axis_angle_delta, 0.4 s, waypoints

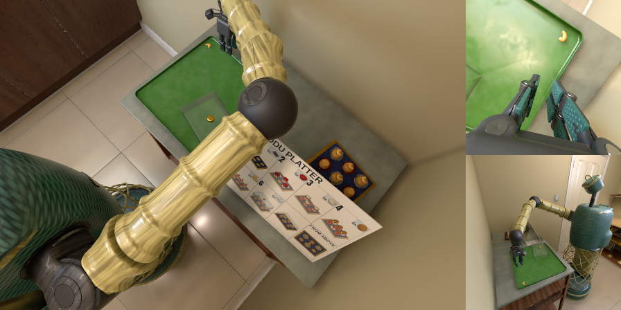R 865 33 108, 1 0 -100, 100 8 1, 25. Base. Camera 327 -379 930, 25 15 -96, 63 -78 4

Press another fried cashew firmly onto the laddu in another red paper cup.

position: 1.1 9.0 -2.7; rotation: 0.01 -0.02 1.00 13.9
base: 0.0 0.0 0.0
